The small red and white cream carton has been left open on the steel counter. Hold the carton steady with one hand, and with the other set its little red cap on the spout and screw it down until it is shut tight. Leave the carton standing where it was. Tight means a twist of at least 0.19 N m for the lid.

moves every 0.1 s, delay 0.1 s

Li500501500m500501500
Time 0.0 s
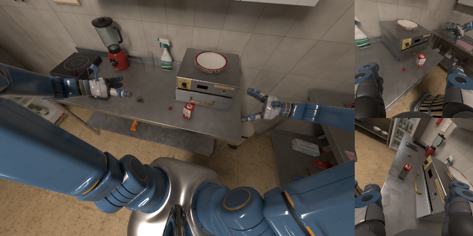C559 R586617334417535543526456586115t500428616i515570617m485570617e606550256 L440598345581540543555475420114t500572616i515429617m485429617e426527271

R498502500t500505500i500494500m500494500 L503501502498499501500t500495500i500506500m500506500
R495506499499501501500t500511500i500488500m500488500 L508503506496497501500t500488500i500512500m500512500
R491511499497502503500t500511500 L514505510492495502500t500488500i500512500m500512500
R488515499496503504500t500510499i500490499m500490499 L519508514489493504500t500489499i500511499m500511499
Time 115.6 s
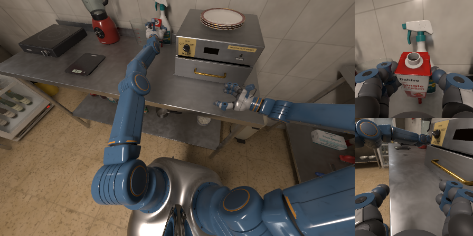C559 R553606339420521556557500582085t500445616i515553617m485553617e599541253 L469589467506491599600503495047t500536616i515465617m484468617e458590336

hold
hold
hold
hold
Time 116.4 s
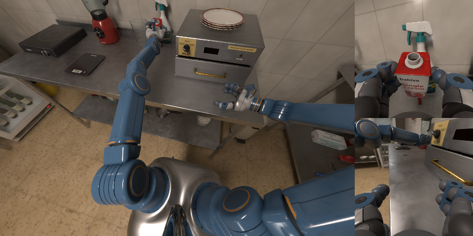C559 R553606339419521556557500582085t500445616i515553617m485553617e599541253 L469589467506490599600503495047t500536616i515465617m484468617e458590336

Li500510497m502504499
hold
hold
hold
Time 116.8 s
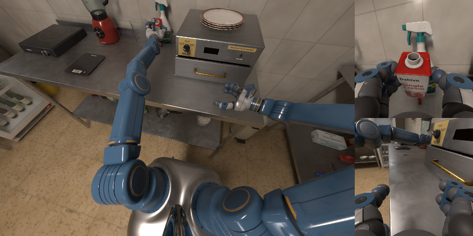C559 R553606339419521556557500582085t500445616i515553617m485553617e599541253 L469589467506490599600503495047t500536616i516465617m485468617e458590336

L500503500
L500508500
L500513500
L500514500
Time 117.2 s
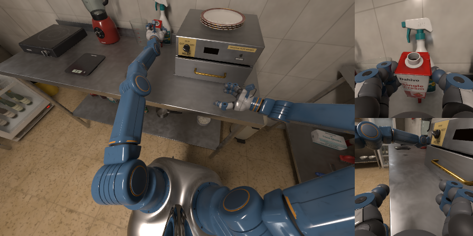C559 R553606339419521556557500582085t500445616i515553617m485553617e599541253 L469592467506490599600503495047t500536616i516465617m485468617e458592337

L500514500501500500500
L500512500
L500508499
L500505499
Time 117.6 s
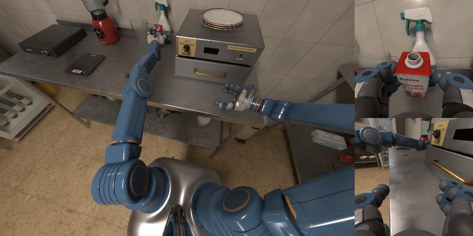C559 R553606339419521556557500582085t500445616i515553617m485553617e599541253 L469598468506490599600503495047t500536616i516465617m485468617e459596337

L500502499
L500503499
L500502499
L500501499
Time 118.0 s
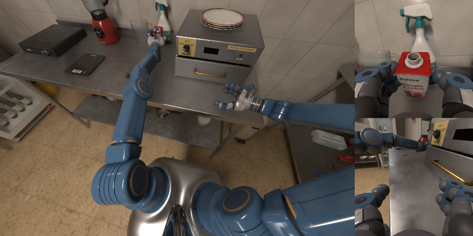C559 R553606339419521556557500582085t500445616i515553617m485553617e599541253 L469599468506489599600503495047t500536616i516465617m485468617e459597337

hold
hold
L500499499
hold
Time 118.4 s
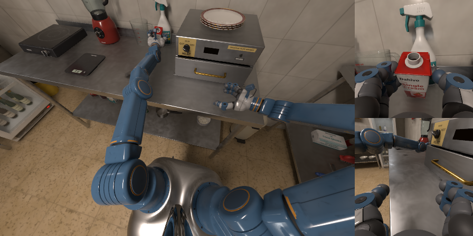C559 R553606339419521556557500582085t500445616i515553617m485553617e599541253 L469600468506490599600503495047t500536616i516465617m485468617e459597337

hold
L500499499
L500500499500500500500
hold
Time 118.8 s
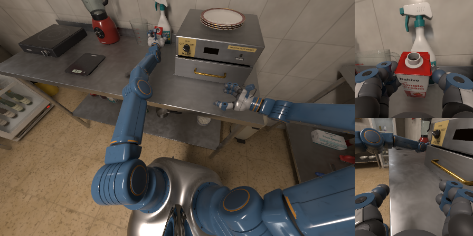C559 R553606339419521556557500582085t500445616i515553617m485553617e599541253 L469600468506490599600503495047t500536616i516465617m485468617e458597337

L500499499499500500500m500504499
hold
L500500499499500500500
L500500499
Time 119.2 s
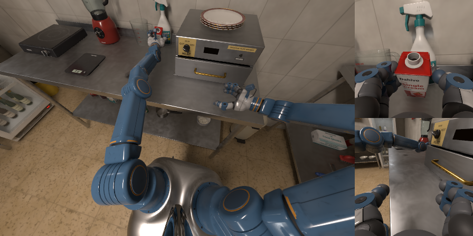C559 R553606339419521556557500582085t500445616i515553617m485553617e599541253 L469600467506491599600503495047t500536616i516465617m485468617e458596337

hold
hold
L500500499499500500500
L500499498
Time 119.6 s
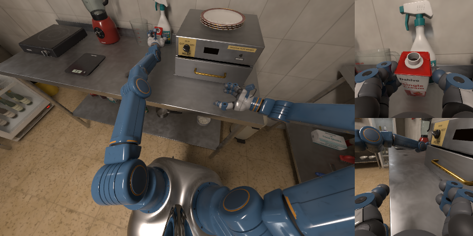C559 R553606339419521556557500582085t500445616i515553617m485553617e599541253 L469600467506492599600503495047t500536616i516465617m485468617e457595337

L500499498499500500500
L500499498499500500500
L500499498498500500500
L500499498
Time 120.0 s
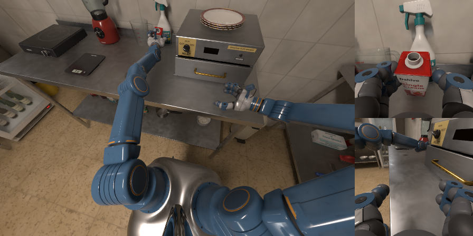C559 R553606339419521556557500582085t500445616i515553617m485553617e599541253 L469600467506494600600503495047t500536616i516465617m485468617e456592337

L500499498499500500500
L499499498498500500500
L500499498
L500498498499500500500
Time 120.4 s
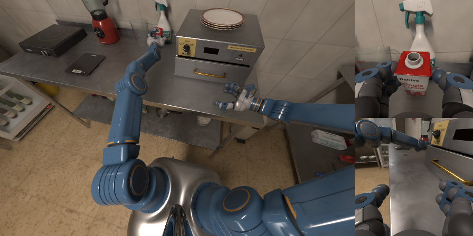C559 R553606339419521556557500582085t500445616i515553617m485553617e599541253 L469600466506496600600503494047t500536616i516465617m485468617e455590336

hold
L500499499
hold
hold
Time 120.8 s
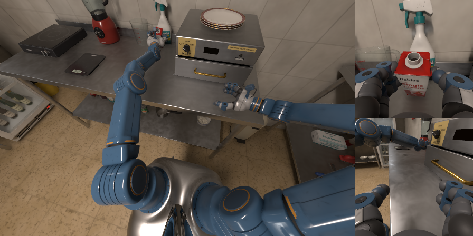C559 R553606339419521556557500582085t500445616i515553617m485553617e599541253 L469600466506497600600503494047t500536616i516465617m485468617e454588336

L500499499499500500500
L500499498
L500499497498500500500
L499499496497500501500
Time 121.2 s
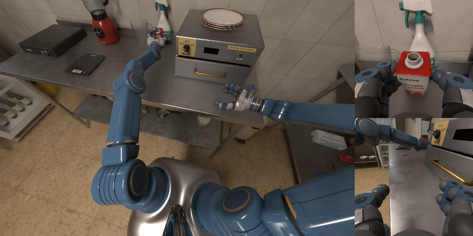C559 R553606339419521556557500582085t500445616i515553617m485553617e599541253 L469600465506498600600503494047t500536616i516465617m485468617e454587336

L500498496497500501500
L500498496497500500500
L500498495497500500500
L500498494497500500500
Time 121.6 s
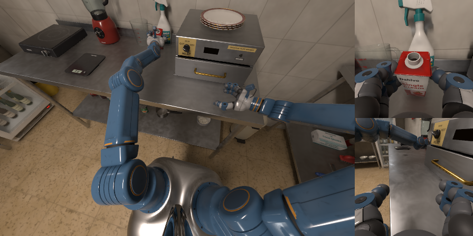C559 R553606339419521556557500582085t500445616i515553617m485553617e599541253 L469600463506504600600503494047t500536616i516465617m485468617e452581334

L500497494496500500500
L499496494496500500500
L500495493497500500500
L500494492497500500500
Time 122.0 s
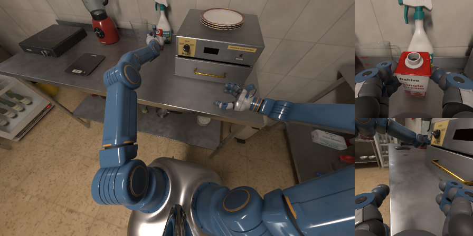C559 R553606339419521556557500582085t500445616i515553617m485553617e599541253 L469599461506509599600503494047t500536616i516465617m485468617e452577333

L500493492497500500500
L499492493497500500500
L499490495
L500489496
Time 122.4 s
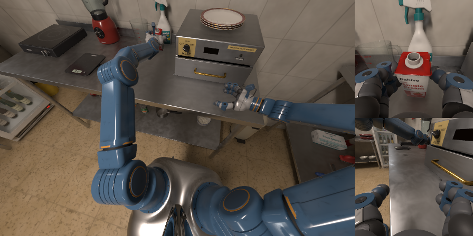C559 R553606339419521556557500582085t500445616i515553617m485553617e599541253 L469596458506514599600503494047t500536616i516465617m485468617e451570331

L500487500501500500500
L500487504503500500500
L501489509506500500500
L501492513509500500500
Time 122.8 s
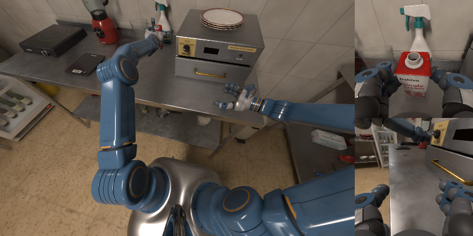C559 R553606339419521556557500582085t500445616i515553617m485553617e599541253 L469591459506511599600503494047t500536616i516465617m484468617e452569330

L500495514511500500500
L500498512511500499500
L500499510509500499500i498510497
L500499508508500500500
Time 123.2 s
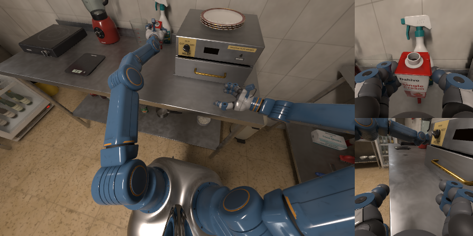C559 R553606339420521556557500582085t500445616i515553617m485553617e599541253 L469590465506497600600503494047t500536616i516465617m484468617e453580334

L500500506506500500500
L499500504504500500500
hold
hold
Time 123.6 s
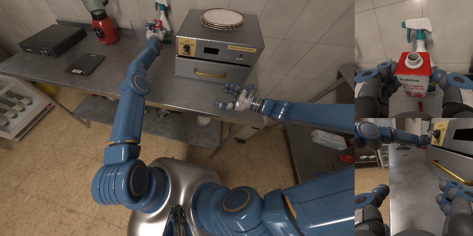C559 R553606339420521556557500582085t500445616i515553617m485553617e599541253 L469591467506490599600504494047t500536616i515465617m484468617e457591336

hold
hold
hold
hold
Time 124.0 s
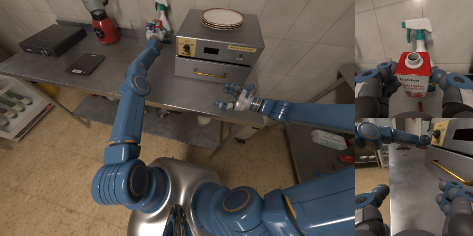C559 R553606339419521556557500582085t500445616i515553617m485553617e599541253 L469591467506490599600504494047t500536616i515465617m484468617e458592336

hold
hold
hold
L500501499498500500500
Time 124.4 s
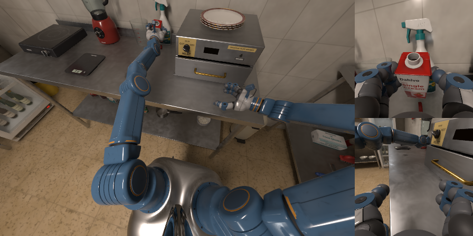C559 R553606339419521556557500582085t500445616i515553617m485553617e599541253 L469591467506490599600504494047t500536616i515465617m484468617e457592337

L501504499495500500500
L501505498493500500500
L501506498491499500500
L500507498491499500500
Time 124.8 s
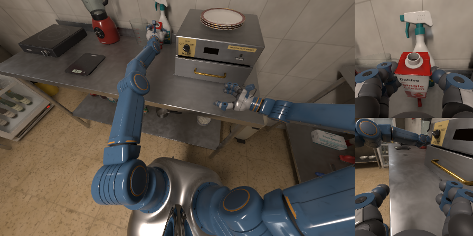C559 R553606339419521556557500582085t500445616i515553617m485553617e599541253 L469593467506498600600503494047t500536616i515465617m484468617e457589336

L501505499493500500500
L500504499
L500503499499500500500
L500502499
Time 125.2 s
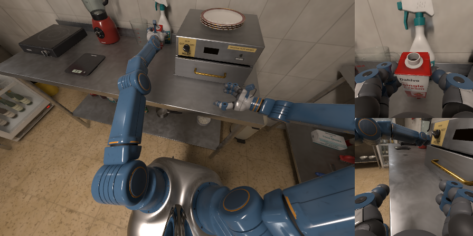C559 R553606339419521556557500582085t500445616i515553617m485553617e599541253 L470596467506507600600503494047t500536616i515465617m484468617e459586336

L500500500
L500500500i500510497m502504499
hold
hold
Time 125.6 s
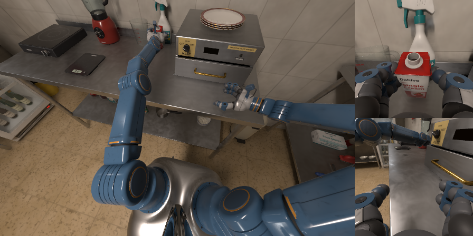C559 R553606339419521556557500582085t500445616i515553617m485553617e599541253 L470597467505507600600503494047t500536616i515465617m484468617e459587336

L500499499
hold
hold
L500499499
